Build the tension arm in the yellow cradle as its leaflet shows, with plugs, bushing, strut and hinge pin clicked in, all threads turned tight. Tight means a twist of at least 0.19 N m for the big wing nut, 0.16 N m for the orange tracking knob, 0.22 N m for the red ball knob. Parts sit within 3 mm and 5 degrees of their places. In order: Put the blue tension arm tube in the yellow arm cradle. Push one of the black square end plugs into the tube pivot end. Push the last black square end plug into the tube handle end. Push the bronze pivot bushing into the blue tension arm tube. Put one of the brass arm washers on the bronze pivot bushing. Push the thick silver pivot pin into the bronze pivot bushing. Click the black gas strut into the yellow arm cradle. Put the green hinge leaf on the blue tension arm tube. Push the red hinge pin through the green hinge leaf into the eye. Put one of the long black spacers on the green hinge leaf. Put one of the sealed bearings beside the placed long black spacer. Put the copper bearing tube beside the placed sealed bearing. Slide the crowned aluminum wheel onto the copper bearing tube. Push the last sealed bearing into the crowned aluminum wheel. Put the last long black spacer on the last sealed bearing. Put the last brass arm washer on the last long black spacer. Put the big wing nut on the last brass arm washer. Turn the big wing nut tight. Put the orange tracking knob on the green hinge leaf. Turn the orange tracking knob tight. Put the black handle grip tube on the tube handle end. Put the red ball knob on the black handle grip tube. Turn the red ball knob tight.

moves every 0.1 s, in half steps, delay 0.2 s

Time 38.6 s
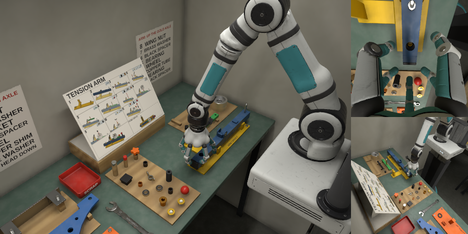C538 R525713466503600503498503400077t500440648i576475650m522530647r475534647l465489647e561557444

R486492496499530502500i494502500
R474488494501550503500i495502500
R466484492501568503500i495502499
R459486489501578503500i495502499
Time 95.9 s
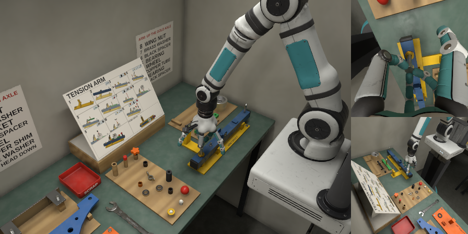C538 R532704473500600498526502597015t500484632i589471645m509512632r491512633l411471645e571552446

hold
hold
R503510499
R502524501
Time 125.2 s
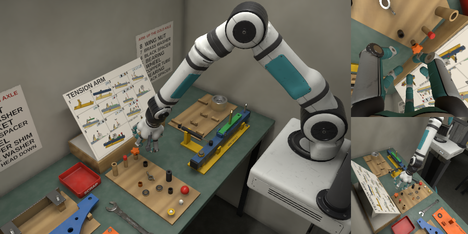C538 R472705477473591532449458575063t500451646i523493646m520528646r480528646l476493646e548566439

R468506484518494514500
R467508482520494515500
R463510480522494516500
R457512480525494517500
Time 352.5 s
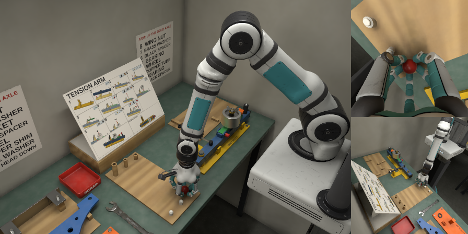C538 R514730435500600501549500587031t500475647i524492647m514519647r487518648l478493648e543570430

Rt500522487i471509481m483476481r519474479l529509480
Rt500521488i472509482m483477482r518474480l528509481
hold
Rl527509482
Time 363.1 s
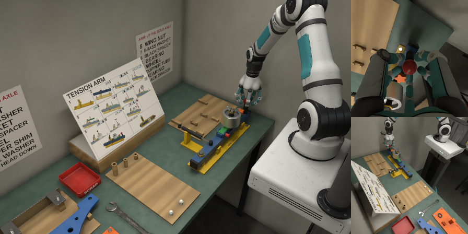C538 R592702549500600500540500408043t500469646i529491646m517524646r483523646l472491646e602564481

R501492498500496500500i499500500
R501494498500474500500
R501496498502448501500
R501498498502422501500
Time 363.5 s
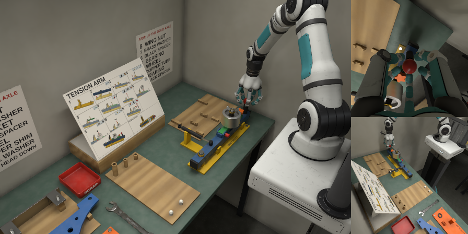C538 R592701549500600500544500410045t500470647i529491647m518525646r482525646l471491646e602564480

R503498499500406500500
R501498498500398500500
R501498498500396500500
R502498496500396500500
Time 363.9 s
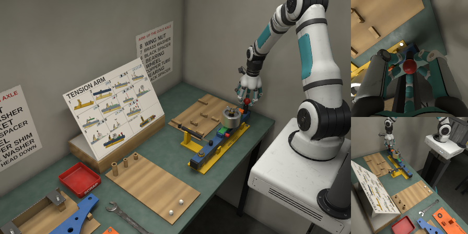C538 R592701549500600500588500453045t500470647i529491647m518525646r482524646l471491646e602564480

R502498496500398500500
R501498498500398500500
R501498498500396500500
R501498498500396500500
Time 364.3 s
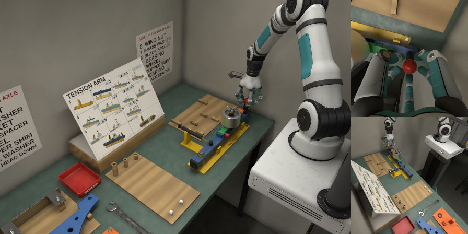C538 R592701549500600500596500530045t500470647i529491647m518525646r482524646l471491646e602564480

R501498498500396500500
R501498498500396500500
R501498498500398500500
R501498498500398500500
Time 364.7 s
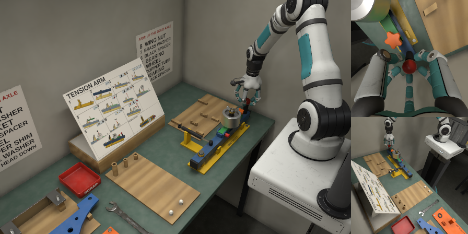C538 R592701549500600500545500589045t500470647i529491647m518525646r482524646l471491646e602564480

R502498496500396500500
R502498496500396500500
R501498498502396501500
R501498498500396500500
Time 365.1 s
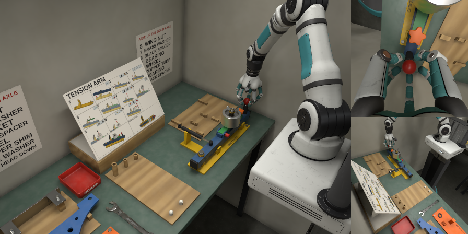C538 R592701549500600500468500595045t500470647i529491647m518525646r482524646l471491646e602564480

R501498498500398500500
R501498498500398500500
R502498496500396500500
R502498496500396500500
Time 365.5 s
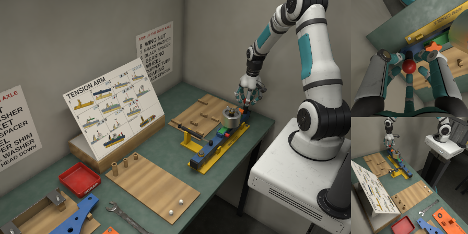C538 R592701549500600500410500544045t500470647i529491647m518525646r482524646l471491646e602564480

R501498498500396500500
R501498498502398501500
R501498498502410501500
R502498496500426500500
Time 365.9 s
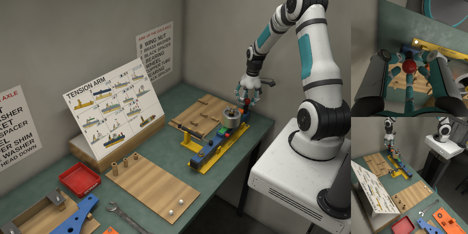C538 R592701549500600500406500466045t500470647i529491647m518525646r482524646l471491646e602564480

R501498498500456500500
R501498498500484500500
hold
hold
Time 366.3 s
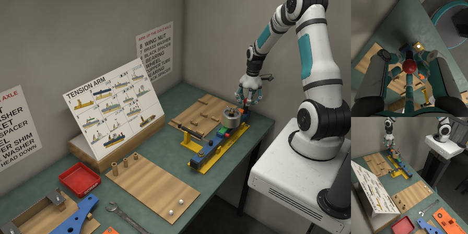C538 R592701549500600500430499428045t500470647i529491647m518525646r482524646l471491646e602564480

Rt500501500i499500500
Rt500505500i496501500m498497500r502497500l504501500
Rt500505500i493503500m496494500r505494500l507502500
Rt500505500i495502500m494492500r506492500l509503500
Rt500505500i495502500m497496500r503496500l504501500
Rt500501500i495501500m497496500r503496500l504501500
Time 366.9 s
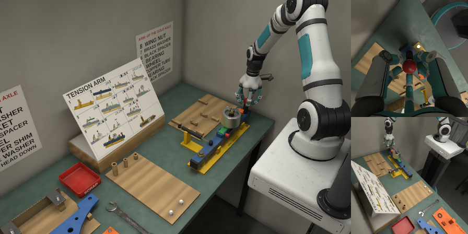C538 R592701549500600500431499428038t500474647i525492647m516522647r484522647l474492646e602564480

Rt500507496i490503495m495493495r506492495l509503495
Rt500514492i480506488m488484488r512483488l519506488
Rt500515492i479507487m488483488r513483487l520506488
Ri480506488m488484489
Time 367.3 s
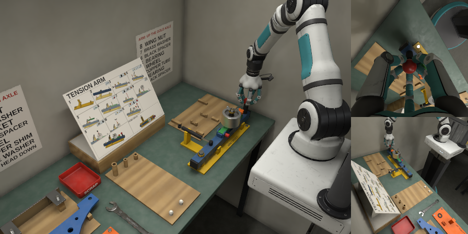C538 R592701549500600500431499428030t500476646i522493647m513518646r487518647l478493646e602564480

R501496498502502501500r512484489
R501496498502522501500
R501496498500550500500
R501496498500576500500
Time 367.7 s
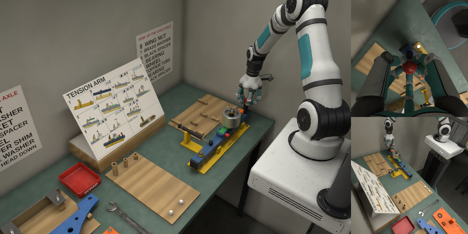C538 R592702549499600500429500430029t500477646i521493646m513517646r487517646l479493646e602564480

R502496496500594500500
R502496496500602500500t500515492i478507487m487483488r513483487l521506488
R502496496500604500500t500517491i476508485m485481486r515480485l523507486
R502496496500604500500t500520489i473508482m484478483r517478482l526508483
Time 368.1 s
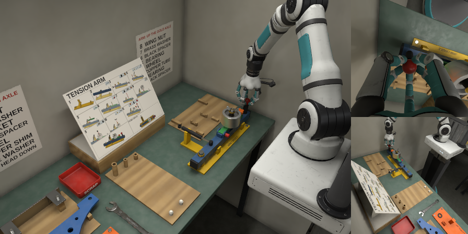C538 R592702549500600500401500484029t500477646i521493646m513517646r487517646l479493646e602564480

R502496496500604500500
R502496496500604500500
R500496496500604500500t500519489
R500496496499604502500
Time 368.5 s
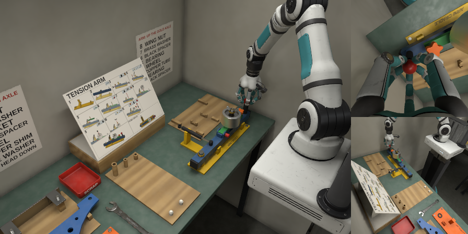C538 R592702549500600500420500559028t500478646i521494646m513517646r487517646l479494645e602564480

R500496496499602502500
R500496496500602500500
R500494496500604500500
R500494496500604500500
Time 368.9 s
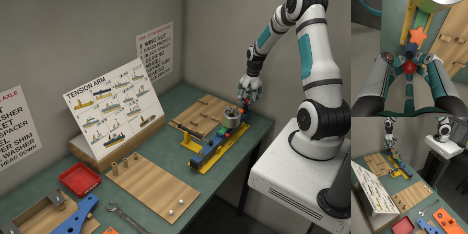C538 R593702549500600500486500599028t500478646i521494646m513517646r487517646l479494645e602564481

R499496497500604500500
R499496497500604500500
R499494497500604500500
R499494497500604500500
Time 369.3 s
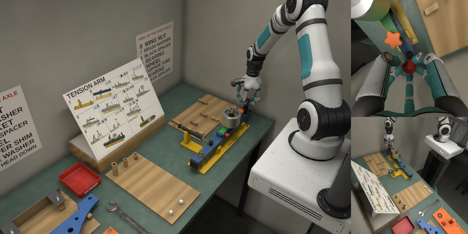C538 R593702549500600500561500579028t500478646i521494646m513517646r487517646l479494645e602564481

R499496497502604501500
R499496497502604501500
R499494497500604500500
R499494497500604500500m483479483l526506484
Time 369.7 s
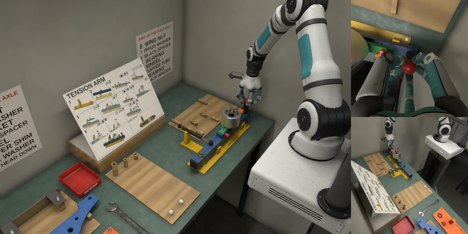C538 R593702549500600500599500512028t500478646i521494646m513517646r487517646l479494645e602564481

R499496497500604500500
R501496498502602501500
R501494498502592501500
R501494498500576500500
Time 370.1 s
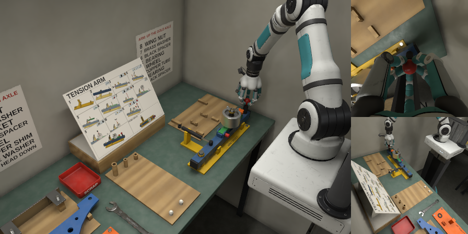C538 R592702549500600500578500437028t500478646i521494646m513517646r487517646l480493645e602564481

R501496498500548500500
Rt500518490m483479484r517479483l525507484
Rt500513494i480505489m488485490r513485489l518505490
R501494498500500500500
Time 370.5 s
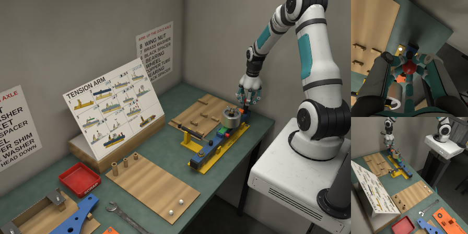C538 R592702549500600500541500409028t500478646i521494646m513517646r487517646l480493645e602564481

Rt500513493
Ri480505488
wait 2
R501492498
hold
Rt500514493i479505488m487485489r513484488l519505489
Rt500516491i476506485m485482487r515482486l522506487
Rt500518490i473507483m484480485r517480484l524507485
Rt500512494i482505490m489486491r512486490l517505491
Rt500503499i495501498m497497498r503496498l504501498
Rt500499500i501500500m500501500r500501500l499500500
hold
Rt500499499i500500499m500500499r500500499l500500499
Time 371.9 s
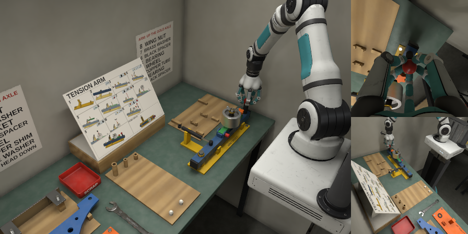C538 R592702549500600500541500409029t500477646i522493646m513518646r487518646l479493646e602564480

R501496498i500499499m500500499r500500499l500500499
Rt500496500i503499500m502502500r498502500l497499500
Ri505498500m504504500r497504499l495498500
Rt500496501r497504500
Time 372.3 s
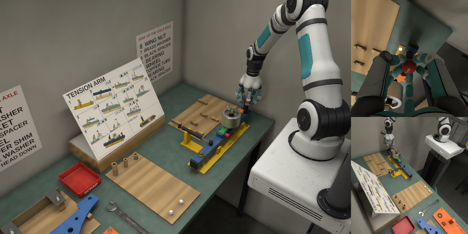C538 R592701549500600500541500409034t500475646i523493646m514520646r485520646l477493646e602564480

Rm502503500
Rl498499501
hold
R501498498500492500500
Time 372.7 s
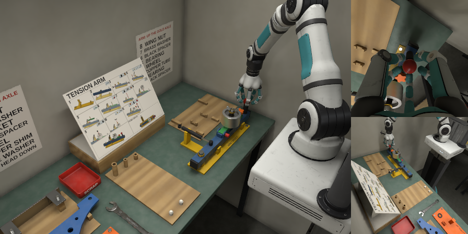C538 R592701549500600500541500409043t500470647i528491646m518524646r482524646l472491646e602564480

R501498498500468500500
R501498498500440500500
R502498496500416500500
R502498496500402500500
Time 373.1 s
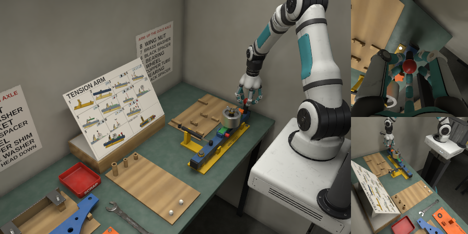C538 R592701549500600500556500417044t500470647i528491646m518524646r482524646l471491647e602564480

R501498498502398501500
R501498498500396500500
R501498498500396500500
R501498498500398500500
